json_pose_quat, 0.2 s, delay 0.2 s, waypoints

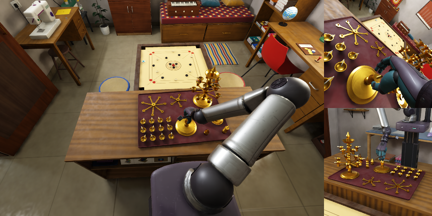R 489 -72 892, 0 0 -100, 100 5 0, 33, tips 16 23 124, 23 71 125, 6 71 125, -10 40 66, -22 39 59. Base. Head -6 54. Camera 14 145 1713, 58 -6 -81, -10 -100 0
{"arm": {"position": [0.489, -0.072, 0.892], "rotation": [0.001, -0.691, -0.723, 0.000], "gripper": 0.033, "thumb": [0.016, 0.023, 0.124], "index": [0.023, 0.071, 0.125], "middle": [0.006, 0.071, 0.125], "ring": [-0.010, 0.040, 0.066], "little": [-0.022, 0.039, 0.059]}, "base": [0.000, 0.000, 0.000], "head": [-0.099, 0.951]}

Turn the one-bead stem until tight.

{"arm": {"position": [0.487, -0.075, 0.892], "rotation": [0.002, -0.338, -0.941, -0.001], "gripper": 0.028, "thumb": [0.015, 0.022, 0.124], "index": [0.023, 0.064, 0.125], "middle": [0.006, 0.064, 0.125], "little": [-0.021, 0.039, 0.059]}, "head": [-0.095, 0.939]}
